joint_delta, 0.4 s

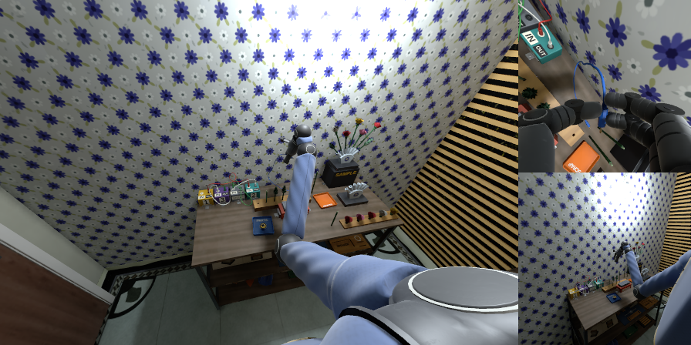R joints 35 1 29 100 -24 -101 38, 910 -507 324, 53 -9 -84, 58 -69 44, 3, tips 0 -15 158, 15 9 160, -15 12 160. Torso joints 932. Base. Head -20 38. Camera 139 -36 900, 74 -27 -62, -34 -94 0

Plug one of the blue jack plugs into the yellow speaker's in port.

R495463488620569552657497t500506497i500495497m500495498 B500500500
